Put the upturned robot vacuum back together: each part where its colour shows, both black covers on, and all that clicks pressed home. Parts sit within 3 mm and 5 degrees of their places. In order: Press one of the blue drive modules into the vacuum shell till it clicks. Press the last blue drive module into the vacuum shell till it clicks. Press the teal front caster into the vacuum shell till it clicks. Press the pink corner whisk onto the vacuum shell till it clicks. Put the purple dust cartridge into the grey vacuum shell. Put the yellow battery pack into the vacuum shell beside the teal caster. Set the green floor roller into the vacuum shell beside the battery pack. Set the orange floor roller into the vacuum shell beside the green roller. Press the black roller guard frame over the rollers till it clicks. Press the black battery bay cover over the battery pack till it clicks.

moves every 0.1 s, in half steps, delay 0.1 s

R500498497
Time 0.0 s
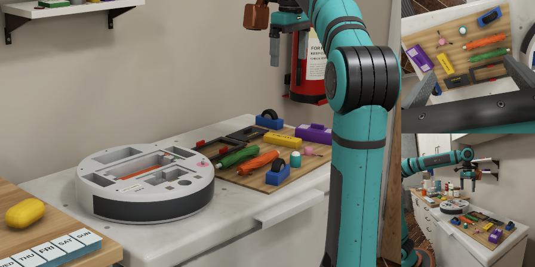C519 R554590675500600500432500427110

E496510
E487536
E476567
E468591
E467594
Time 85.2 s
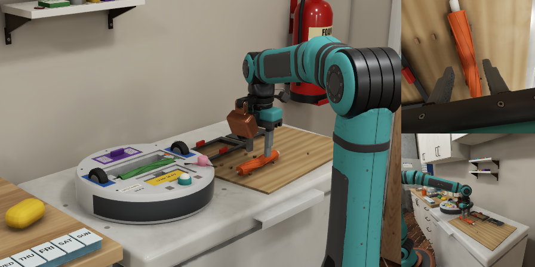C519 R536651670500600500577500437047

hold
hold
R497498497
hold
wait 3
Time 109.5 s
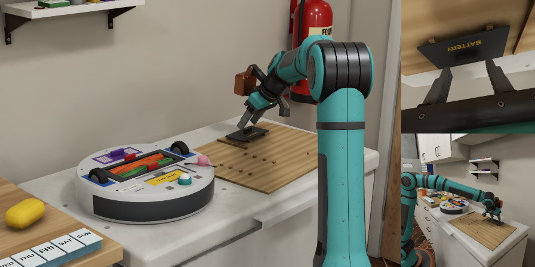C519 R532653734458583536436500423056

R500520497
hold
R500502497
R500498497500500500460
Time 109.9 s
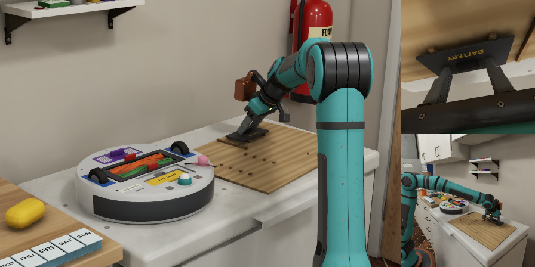C519 R532657734457583536436500423056

R500498497500500500460
R500498497500500500460
R500498497500500500465
hold
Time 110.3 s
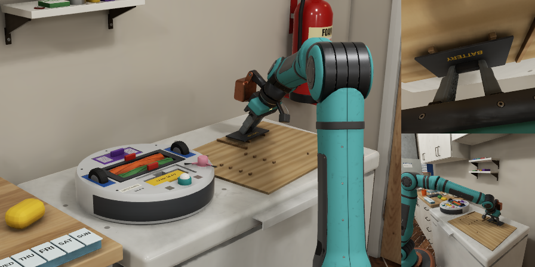C519 R532657734457583536436500423034

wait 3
R500486497
R499474496
R494452484
R485436466
R470424436
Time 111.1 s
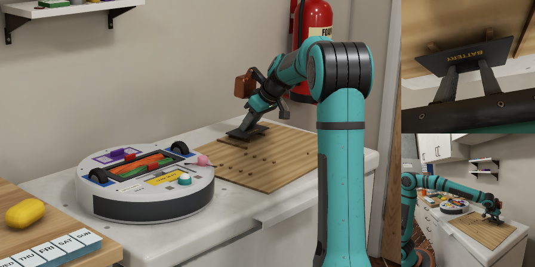C519 R532653733458583536436500423034

R457420408500502500500
R447426386
R443432373
R440440367500502500500
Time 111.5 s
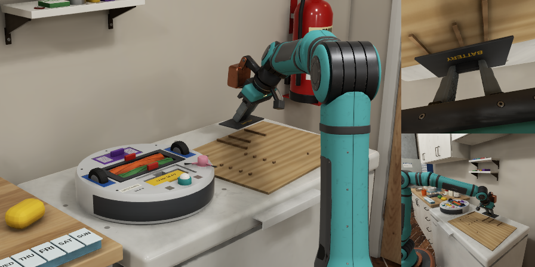C519 R525642720458583536435500424034

R437446364
R437452362500502500500
R435456360500502500500
R437460359498504501500
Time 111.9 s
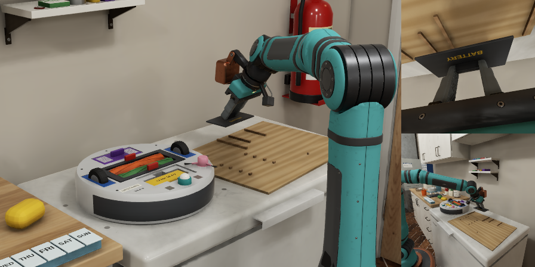C519 R516634700459583537434501424034

R436464359
R437466358
R435470357500502500500
R436474356500502500500
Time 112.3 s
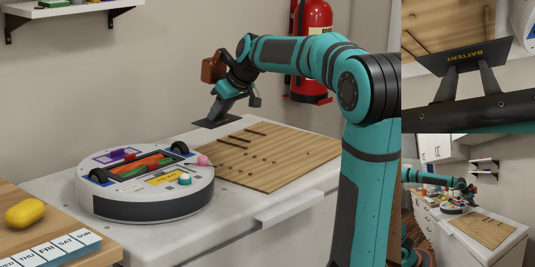C519 R506629679459583537433500426034

R435478356
R435482357501502501500
R434486357
R434492357499502501500
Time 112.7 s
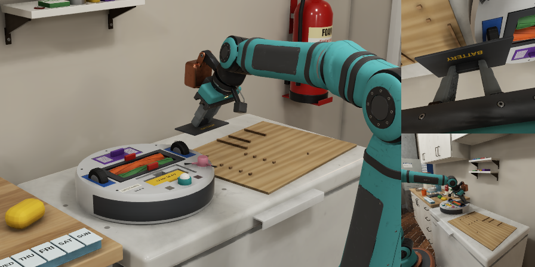C519 R496626658460583538432501427034

R435500356499502501500
R436508358
R436520359500502500500
R440536367
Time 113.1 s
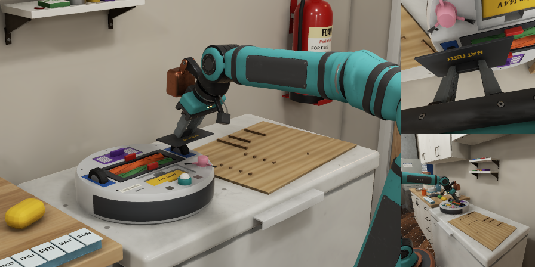C519 R487626639460583539431501427034

R445556378499502501500
R459566409
R473568440
R486550469
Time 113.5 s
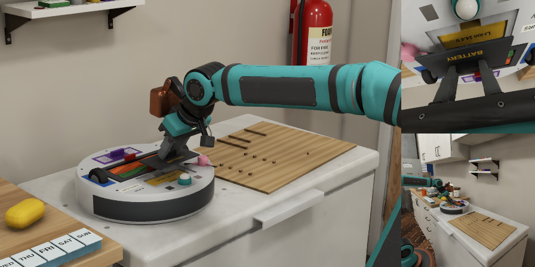C519 R478634619461583540430501428034

hold
R499510493500500500500
hold
hold
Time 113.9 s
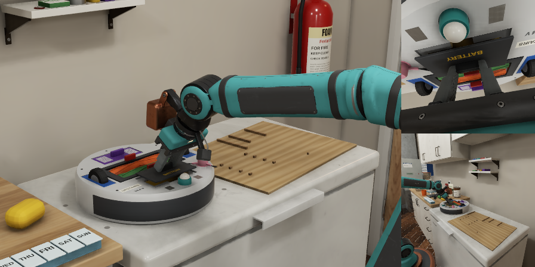C519 R476639616460583539430500428034

hold
R501506499
R500516497503500500500
R499526499
R499530501
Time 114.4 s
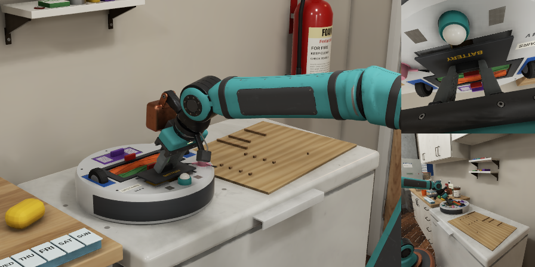C519 R476640616461583539430501428034

R497532503
R494534506
R494534506
hold
